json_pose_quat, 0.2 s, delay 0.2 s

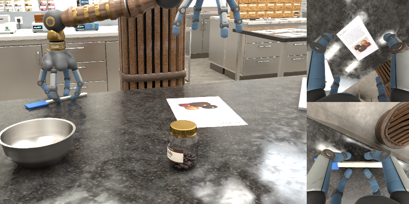R 378 -499 918, 0 -1 -100, 36 93 0, 64, tips 0 -42 179, 41 0 178, 0 42 178, -41 0 178. L 644 -24 1181, 0 0 -100, 0 -100 0, 195, tips 0 110 179, 110 0 179, 0 -110 179, -110 0 179. Camera 1628 -487 1291, -91 26 -32, 27 96 -1
{"right": {"position": [0.378, -0.499, 0.918], "rotation": [0.001, 0.181, 0.984, -0.002], "gripper": 0.064, "thumb": [0.000, -0.042, 0.179], "index": [0.041, 0.000, 0.178], "middle": [0.000, 0.042, 0.178], "ring": [-0.041, 0.000, 0.178]}, "left": {"position": [0.644, -0.024, 1.181], "rotation": [0.001, -1.000, 0.000, 0.001], "gripper": 0.195, "thumb": [0.000, 0.110, 0.179], "index": [0.110, 0.000, 0.179], "middle": [0.000, -0.110, 0.179], "ring": [-0.110, 0.000, 0.179]}}

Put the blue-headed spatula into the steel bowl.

{"right": {"position": [0.378, -0.498, 0.915], "gripper": 0.059, "thumb": [0.000, -0.038, 0.179], "index": [0.038, 0.000, 0.179], "middle": [0.000, 0.039, 0.179], "ring": [-0.037, 0.000, 0.179]}, "left": {"position": [0.645, -0.024, 1.181]}}
